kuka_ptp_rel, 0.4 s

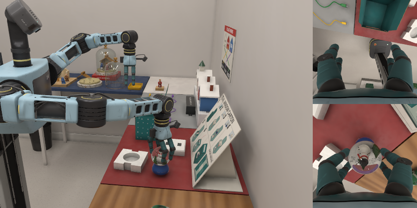R joints 89 13 -99 56 -86 81 -77, 587 -86 893, 0 -1 -100, 50 -87 1, 65, tips 19 -40 131, 19 41 131, -19 41 131, -19 -40 131. L joints 135 62 -119 99 111 -98 123, 457 328 1099, 0 0 -100, 0 -100 0, 112, tips 19 66 131, 19 -66 131, -19 -66 131, -19 66 131. Torso joints 683. Base. Camera 481 -1045 1466, 8 94 -34, 100 -8 2

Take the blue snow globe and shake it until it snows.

R: PTP_REL {A1 6.96, A2 16.65, A3 2.54, A4 21.01, A5 1.68, A6 6.02, A7 -17.22}
R: GRIP(49.6)
L: PTP_REL {A1 -0.04, A2 -0.08, A3 0.00, A4 -0.06, A5 0.02, A6 0.02, A7 0.00}
